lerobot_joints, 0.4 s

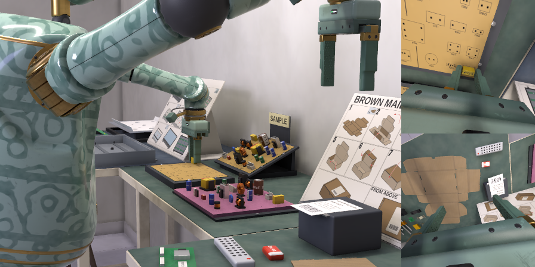R joints 139 57 -109 78 -126 138 147, 508 -425 323, 0 0 -100, 0 100 0, 110. L joints 109 66 -117 80 122 -86 43, 514 483 38, 0 0 -100, -10 100 0, 30. Torso joints 264. Base. Camera 27 -1262 374, 28 95 -14, 96 -28 0
{"right_j1.pos": 139.4, "right_j2.pos": 57.5, "right_j3.pos": -108.9, "right_j4.pos": 77.8, "right_j5.pos": -125.8, "right_j6.pos": 138.3, "right_j7.pos": 146.9, "right_grip.pos": 100, "left_j1.pos": 109.2, "left_j2.pos": 65.7, "left_j3.pos": -116.6, "left_j4.pos": 80.4, "left_j5.pos": 121.5, "left_j6.pos": -85.7, "left_j7.pos": 43.3, "left_grip.pos": 28, "t1.pos": 264.1, "forward.pos": 0.0, "left.pos": 0.0, "turn_left.pos": 0.0}

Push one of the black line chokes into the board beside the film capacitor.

{"right_j1.pos": 139.1, "right_j2.pos": 57.6, "right_j3.pos": -108.8, "right_j4.pos": 77.9, "right_j5.pos": -125.8, "right_j6.pos": 138.1, "right_j7.pos": 147.0, "right_grip.pos": 100, "left_j1.pos": 112.7, "left_j2.pos": 66.1, "left_j3.pos": -117.7, "left_j4.pos": 81.4, "left_j5.pos": 123.3, "left_j6.pos": -88.6, "left_j7.pos": 44.7, "left_grip.pos": 28, "t1.pos": 264.9, "forward.pos": -0.1, "left.pos": 0.0, "turn_left.pos": 0.0}
